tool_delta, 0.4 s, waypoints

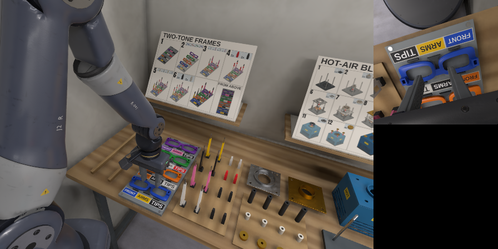R -80 516 433, 0 100 1, -92 0 40, 42. Camera 568, 4 55 83, 100 -8 0

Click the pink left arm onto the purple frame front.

R432404403500500500480
